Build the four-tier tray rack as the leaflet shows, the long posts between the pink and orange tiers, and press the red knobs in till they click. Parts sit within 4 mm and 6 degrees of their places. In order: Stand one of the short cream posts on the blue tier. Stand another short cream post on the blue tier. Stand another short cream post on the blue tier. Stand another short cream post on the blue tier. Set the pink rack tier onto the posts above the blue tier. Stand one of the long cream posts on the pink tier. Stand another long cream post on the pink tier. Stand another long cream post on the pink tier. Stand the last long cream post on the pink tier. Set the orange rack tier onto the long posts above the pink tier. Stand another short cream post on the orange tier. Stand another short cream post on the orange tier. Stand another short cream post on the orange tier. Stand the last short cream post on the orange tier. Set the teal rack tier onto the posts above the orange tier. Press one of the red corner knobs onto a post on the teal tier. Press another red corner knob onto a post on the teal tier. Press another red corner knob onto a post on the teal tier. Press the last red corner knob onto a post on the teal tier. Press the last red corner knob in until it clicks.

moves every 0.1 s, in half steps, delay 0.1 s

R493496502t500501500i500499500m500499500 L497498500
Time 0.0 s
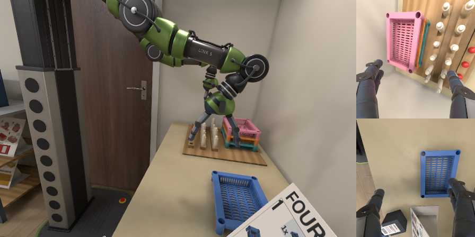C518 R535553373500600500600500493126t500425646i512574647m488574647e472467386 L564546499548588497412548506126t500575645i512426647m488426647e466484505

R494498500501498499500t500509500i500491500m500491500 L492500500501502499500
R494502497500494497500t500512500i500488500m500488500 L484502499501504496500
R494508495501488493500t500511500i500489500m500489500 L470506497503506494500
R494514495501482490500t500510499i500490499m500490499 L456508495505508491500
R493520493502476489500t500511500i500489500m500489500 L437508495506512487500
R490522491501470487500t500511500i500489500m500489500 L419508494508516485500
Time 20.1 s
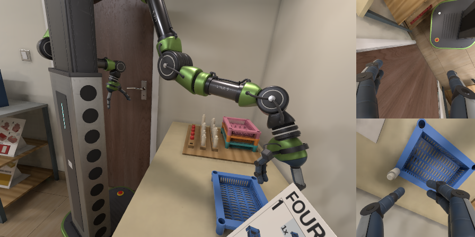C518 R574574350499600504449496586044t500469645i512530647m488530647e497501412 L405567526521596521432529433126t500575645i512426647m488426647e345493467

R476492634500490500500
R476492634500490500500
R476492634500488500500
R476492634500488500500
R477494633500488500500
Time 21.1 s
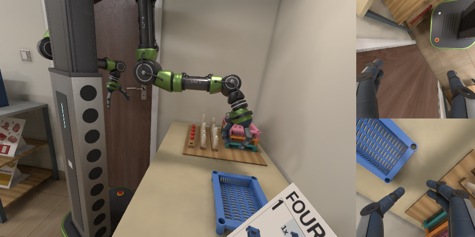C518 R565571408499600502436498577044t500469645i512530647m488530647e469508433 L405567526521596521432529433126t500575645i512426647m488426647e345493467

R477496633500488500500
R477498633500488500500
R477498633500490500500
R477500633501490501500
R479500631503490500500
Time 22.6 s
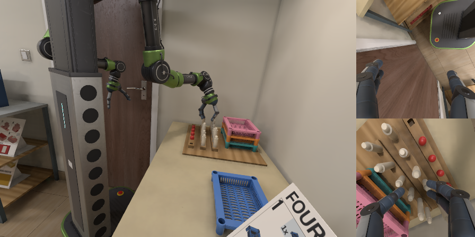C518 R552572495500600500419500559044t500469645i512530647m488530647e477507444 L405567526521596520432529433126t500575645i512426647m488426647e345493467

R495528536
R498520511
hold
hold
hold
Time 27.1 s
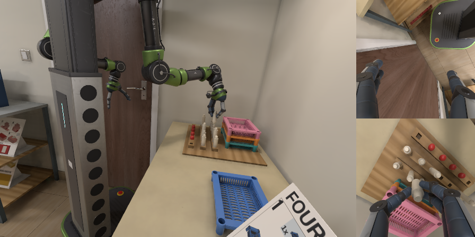C518 R559561471500600502443499582012t500486644i512516646m488514646e476508440 L405567526521596520432529433126t500575645i512426647m488426647e345493467

R484492362499530501500
R480498364500530500500
R477502364499532499500
R474506364497532500500
R474508364497532500500
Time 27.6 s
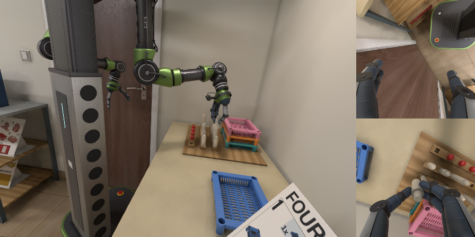C518 R555560441500600502464498593012t500486644i512516646m488514646e467508434 L405567526521596520432529433126t500575645i512426647m488426647e345493467

R476510365497530500500
R474514364497530500500
R476516365497532500500
R473518366497532500500
R473518366499532499500
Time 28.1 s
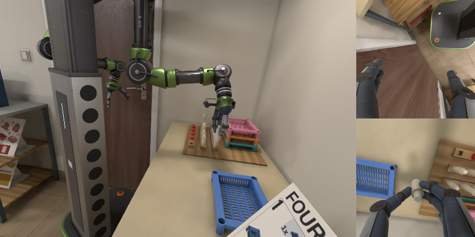C518 R550562412500600501487499599012t500486644i512516646m488514646e462508434 L405567526521596520432529433126t500575645i512426647m488426647e345493467

R476520365499530499500
R476522365497530500500
R477522367497532500500
R479522365497532500500
R479522365497532500500
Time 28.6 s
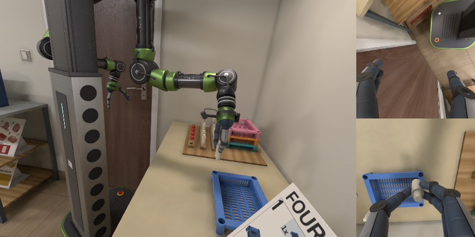C518 R544567383501600502510498599012t500486644i512516646m488514646e466508434 L405567526521596520432529433126t500575645i512426647m488426647e345493467

R480524364497530500500
R481524365497530500500
R484524365497530500500
R485522363497532500500
R488528376499528501500
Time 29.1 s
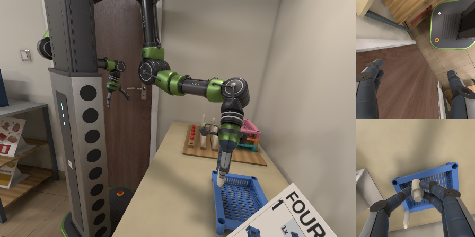C518 R540572354501600501533499594012t500486644i512516646m488514646e478507425 L405567526521596520432529433126t500575645i512426647m488426647e345493467

R492536398497524500500
R496540432497516500500t500516493i500483493m500485494
R498534463
R499520486
R499510499
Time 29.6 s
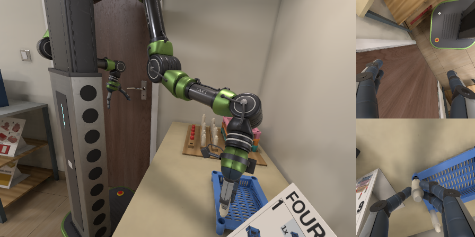C518 R539580336500600500546499589012t500486644i512515646m488514646e488503412 L405567526521596521432529433126t500575645i512426647m488426647e345493467

R500502503500500500500
hold
hold
hold
hold
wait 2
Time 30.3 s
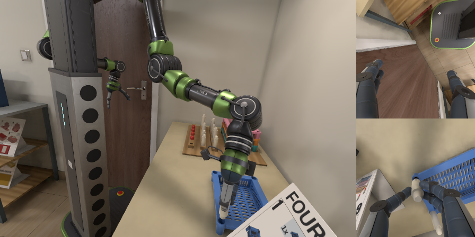C518 R539581336500600500546500589012t500486644i512515646m488514646e489503411 L405567526521596521432529433126t500575645i512426647m488426647e345493467

hold
R499502501501500499500
R499506501504500498500
R499512501505500497500
R499516499
R497520500
R499524501501500499500
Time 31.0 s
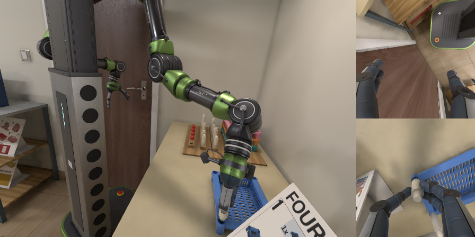C518 R539583336502600503546497589012t500486644i512515646m488514646e489503410 L405567526521596521432529433126t500575645i512426647m488426647e345493467

R497524503
R499522501
hold
R499506501
Rt500513495i500484493m500486494
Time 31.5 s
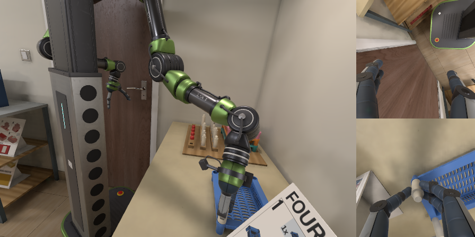C518 R539588336502600503546496589012t500486644i512515646m488514646e490502409 L405567526521596521432529433126t500575645i512426647m488426647e345493467

Rt500514495i500483493m500485494
Rt500515494
Ri500483493
Rt500508497i500491497m500492497
Rt500501500i500500501m500501500
Rt500499500i500502500m500502500
Rt500497500i500503500m500503500
Rt500496500i500503499m500503500
Rt500491500i500508500m500509500
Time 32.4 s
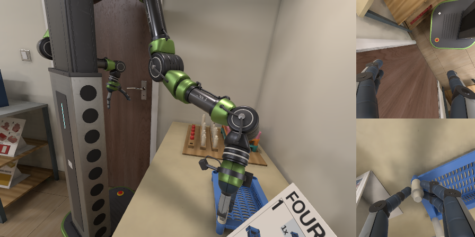C518 R539588336502600503546496589016t500483645i512518646m488516646e490502409 L405567526521596521432529433126t500575645i512426647m488426647e345493467

Rt500488500i500512500m500513500
Rt500490501i500510501m500511501
Rt500493501
hold
R499484501
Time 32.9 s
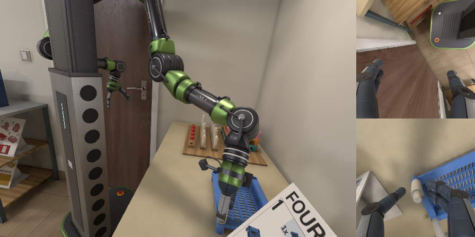C518 R539588336502600504546496589041t500471645i512529647m488529647e490502409 L405567526521596521432529433126t500575645i512426647m488426647e345493467

R500462500
R501440511500498500500
R506426529500492500500
R511434563500484500500
R517456595500474500500
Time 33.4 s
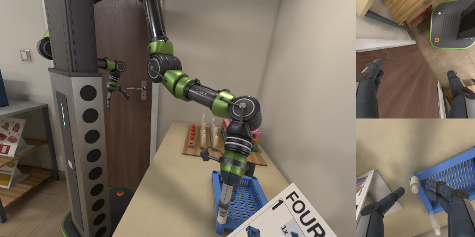C518 R540580338502600503545496589044t500469646i512530647m488530647e488504412 L405567526521596521432529433126t500575645i512426647m488426647e345493467

R519478622500468500500
R521490635500466500500
R522492638500464500500
R519494638500464500500
R519494638500464500500
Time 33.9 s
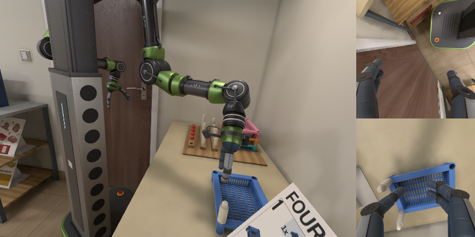C518 R544574362501600503524497597044t500469646i512530647m488530647e477508426 L405567526521596521432529433126t500575645i512426647m488426647e345493467

R519496638500464500500
R519496638501464499500
R519496638501464499500
R519496638501464499500
R520496636500464500500
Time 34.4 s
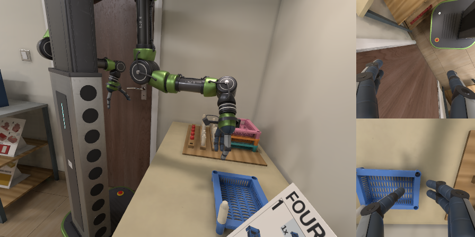C518 R548573392500600502497498600044t500469646i512530647m488530647e466508434 L405567526521596521432529433126t500575645i512426647m488426647e345493467

R520496636500464500500
R520496636501464499500
R519498638501464499500
R519498638503464500500
R522498638501464501500
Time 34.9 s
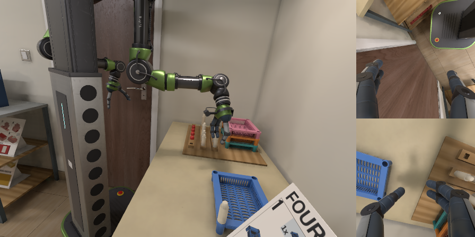C518 R553572421500600501470499595044t500469646i512530647m488530647e462508433 L405567526521596521432529433126t500575645i512426647m488426647e345493467

R522498638501464501500
R524500637500464500500
R522500638501464499500
R524500637501464499500
R524500637503464500500
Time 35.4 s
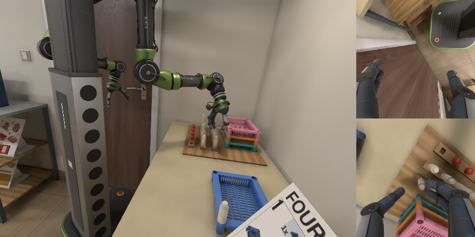C518 R557571451500600500446500584044t500469646i512530647m488530647e468508434 L405567526521596520432529433126t500575645i512426647m488426647e345493467

R524500637501464501500
R524500637501464501500
R524502637500462500500
R526502636501462499500
R522508622501466499500
